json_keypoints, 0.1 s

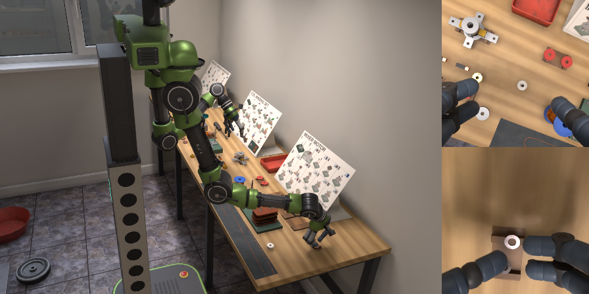R 588 -374 30, 5 1 -100, -98 -18 -5, 13, tips 0 -15 128, 12 15 130, -12 15 130. L 470 252 262, 31 6 -95, 31 -95 4, 67, tips 0 42 145, 12 -42 146, -12 -41 147. Base. Camera -198 -1322 1074, 31 83 -47, 94 -34 3
{"right": {"points": [582.1, -374.6, 149.5, 604.4, -371.0, 30.6, 572.2, -377.0, 28.8], "thumb": [0.0, -15.0, 128.4], "index": [11.5, 14.6, 130.1], "middle": [-11.5, 15.2, 129.9]}, "left": {"points": [433.4, 245.0, 376.4, 483.8, 210.5, 264.4, 457.2, 292.8, 260.5], "thumb": [0.0, 42.2, 145.3], "index": [11.5, -41.7, 146.4], "middle": [-11.5, -41.2, 146.7]}, "base": [0.0, 0.0, 0.000]}

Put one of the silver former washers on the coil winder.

{"right": {"points": [582.2, -374.7, 149.4, 601.8, -371.6, 30.3, 574.9, -376.6, 28.8], "thumb": [0.0, -11.0, 126.4], "index": [11.5, 11.6, 129.1], "middle": [-11.5, 12.2, 128.9]}, "left": {"points": [431.3, 310.0, 390.5, 489.8, 280.5, 281.1, 458.6, 360.9, 276.8], "thumb": [0.0, 42.4, 145.3], "index": [11.5, -42.3, 146.4], "middle": [-11.5, -41.5, 146.8]}}
